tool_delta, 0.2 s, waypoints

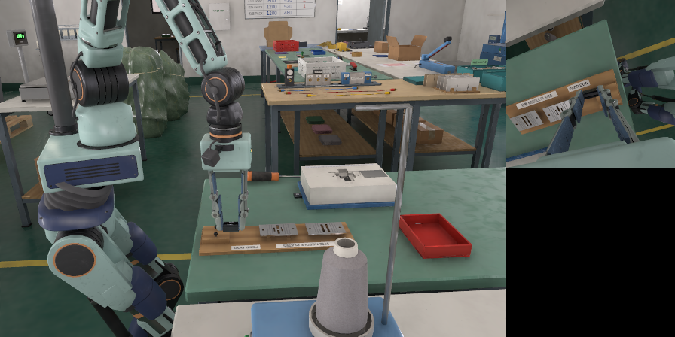R -58 408 766, 0 100 0, -100 0 3, 33. Base. Camera 480, -1 36 93, 100 2 0

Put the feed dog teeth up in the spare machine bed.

R472469466499500522467 B500500500
